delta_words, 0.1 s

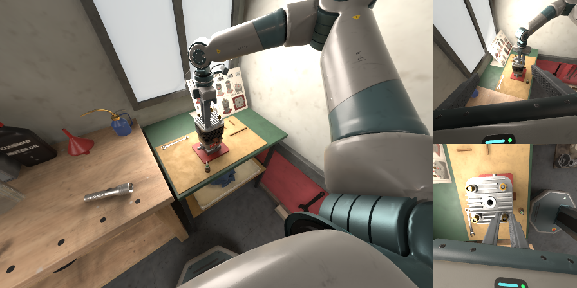R -43 391 500, 0 100 0, 38 0 -92, 21. L -363 -6 230, 45 52 72, 85 1 -53, 128. Base. Head -24 47. Camera 644, 0 73 68, 100 0 0

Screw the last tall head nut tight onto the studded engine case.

R away 1 ccw 34 L right 0 tipaway 0 B500500500
